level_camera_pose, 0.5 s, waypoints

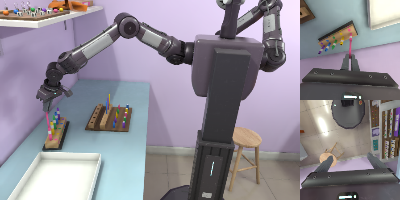R 420 487 1416, 0 100 0, -99 0 14, 110. L -459 510 969, -35 92 15, -37 0 -93, 7. Base. Camera 730, 2 42 91, 100 -5 0
R605622604500600500401500514110 L385628492465592515463500407007 B500500500

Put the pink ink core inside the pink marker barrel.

L385646492464592515463500407006
